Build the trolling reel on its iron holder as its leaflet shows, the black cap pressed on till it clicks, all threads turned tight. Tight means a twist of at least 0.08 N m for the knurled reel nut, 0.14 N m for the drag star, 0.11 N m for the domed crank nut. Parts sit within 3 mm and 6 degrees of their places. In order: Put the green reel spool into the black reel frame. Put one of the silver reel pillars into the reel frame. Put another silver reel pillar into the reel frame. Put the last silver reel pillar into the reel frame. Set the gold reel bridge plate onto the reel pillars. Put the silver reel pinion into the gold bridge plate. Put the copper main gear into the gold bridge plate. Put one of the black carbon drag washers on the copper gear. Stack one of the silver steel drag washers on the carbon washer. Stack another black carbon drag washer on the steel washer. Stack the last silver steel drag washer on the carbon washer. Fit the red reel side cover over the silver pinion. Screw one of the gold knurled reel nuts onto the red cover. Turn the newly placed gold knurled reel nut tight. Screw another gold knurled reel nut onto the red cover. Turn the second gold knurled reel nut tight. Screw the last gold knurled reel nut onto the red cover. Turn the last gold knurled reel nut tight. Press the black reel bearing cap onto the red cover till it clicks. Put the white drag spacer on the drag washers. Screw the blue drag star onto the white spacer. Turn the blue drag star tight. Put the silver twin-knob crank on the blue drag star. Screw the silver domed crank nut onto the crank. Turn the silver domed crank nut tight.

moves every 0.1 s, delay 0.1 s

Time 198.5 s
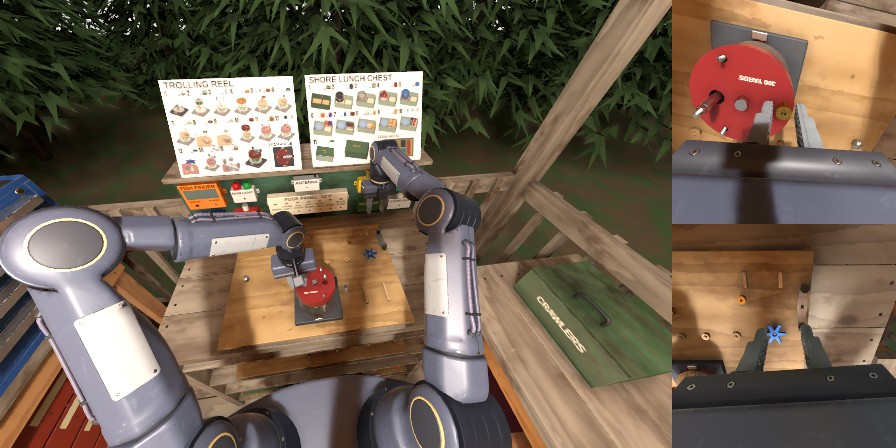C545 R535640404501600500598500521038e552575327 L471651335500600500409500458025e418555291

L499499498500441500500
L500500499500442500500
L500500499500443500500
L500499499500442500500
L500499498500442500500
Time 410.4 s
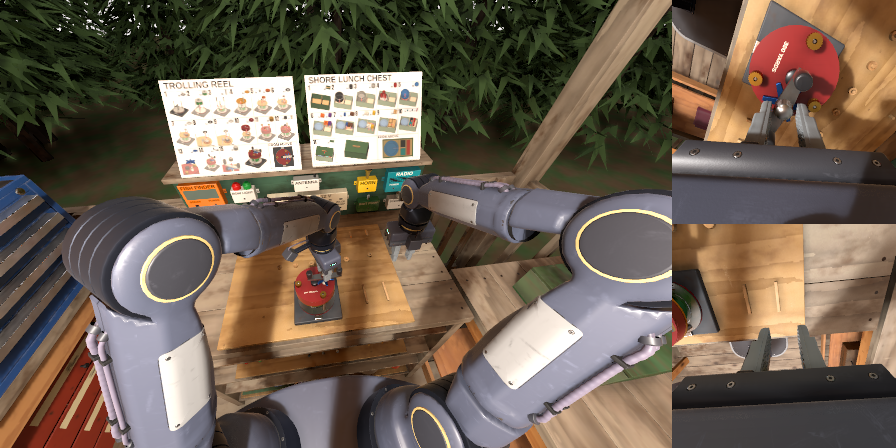C545 R545632345500600500599500513031e567540278 L490642338500600500450500586028e455543280

hold
L499499499500504500472
L499499499500511500500
L499500499500530500500
L500500499500548500500
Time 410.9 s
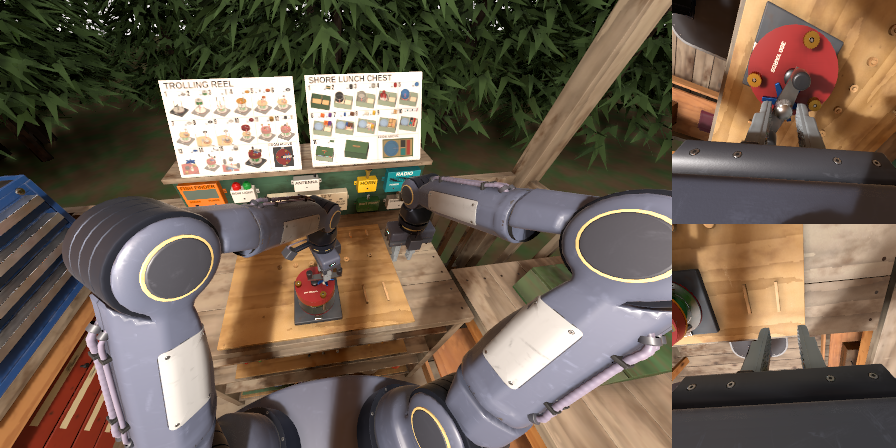C545 R545632345500600500599500513031e567540278 L490642338500600500469500595024e454544281

L500500499500556500500
L500499499500558499500
L500499499500559499500
L500499499500560499500
L499499499500558500500
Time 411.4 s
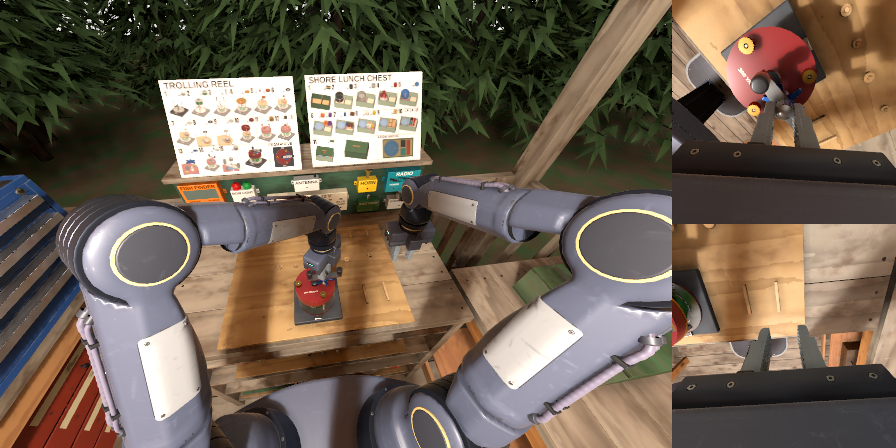C545 R545632345500600500599500513031e567540278 L490642338500600500568500574020e446546285

L499499499500558500500
L499499499500558500500
L499499499500558500500e484508511
L499499499500558500500
L499499499500560500500
